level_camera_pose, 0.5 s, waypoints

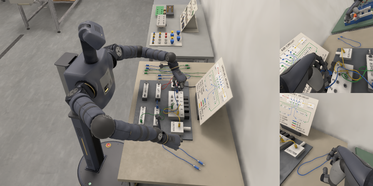R 131 1083 806, -4 92 38, 100 5 -2, 13, tips 17 27 107, 17 67 108, 6 44 74, -10 40 66, -22 39 59. L 212 1056 1223, -6 99 -16, -62 9 78, 0, tips 18 -37 106, 19 -55 108, 6 -45 63, -10 -42 56, -22 -42 51. Base. Camera 1250, -3 66 75, 100 4 0
R533771451496592538600505498013t500500500i500500500m500500500r500500500l500500500 L553764556494599484438509578000t500500500i500500500m500500500r500500500l500500500 B500500500

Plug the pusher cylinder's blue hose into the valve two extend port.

R548781445498600506595500533013 L557785567495599489438506578000t501494497i501505497l501501501
